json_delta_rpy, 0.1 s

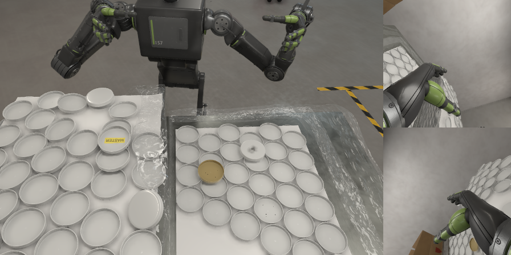R 411 -83 480, 44 89 15, 90 -44 -2, 96, tips 15 -12 123, 21 106 124, 4 106 125, -13 107 122, -28 104 102. L 363 386 466, 50 -85 17, -87 -49 11, 96, tips 15 12 123, 21 -106 124, 4 -106 125, -13 -107 122, -28 -104 102. Camera 1166 217 880, -67 -7 -74, -11 99 1

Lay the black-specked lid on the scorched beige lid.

{"right": {"position": {"x": 0.1, "y": 0.0, "z": 0.0}}, "left": {"position": {"x": -0.1, "y": 0.0, "z": -0.3}, "middle": {"middle_x": 0.0, "middle_y": 2.0, "middle_z": 0.0}}}
